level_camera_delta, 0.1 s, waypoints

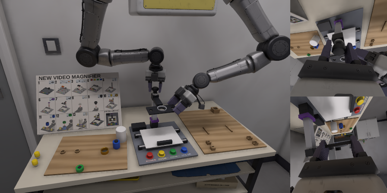R 141 390 752, -69 71 -17, 23 -1 -97, 63. L 55 337 854, 0 100 0, 98 0 -20, 39. Base. Camera 584, 0 41 91, 100 -1 0

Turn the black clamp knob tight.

R499500500501500500493 L500500500500504500503 B500500500
